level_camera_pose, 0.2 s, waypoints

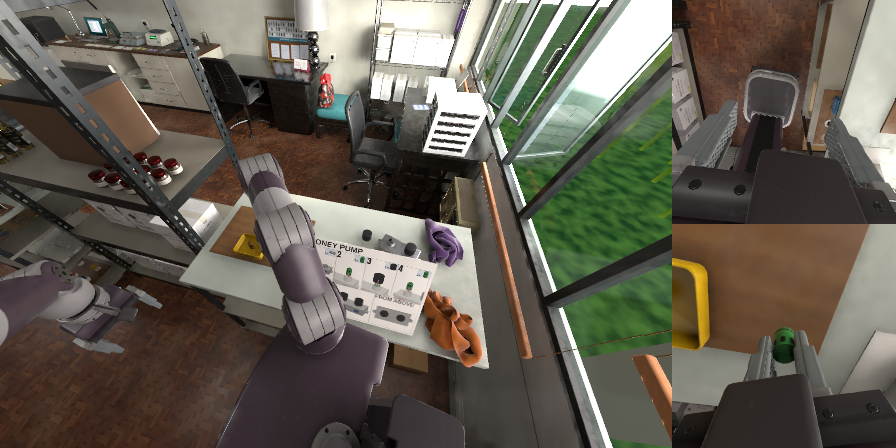R -219 798 498, 0 100 -1, 99 0 13, 23. L -471 561 140, 0 100 0, 36 0 93, 94. Base. Head -69 52. Camera 874, 0 79 62, 100 0 0
R445699375500600499599500513023 L382640285500600500536500593094 B500500500 E500500

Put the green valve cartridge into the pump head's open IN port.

R448692380500600500600500508000 E501500
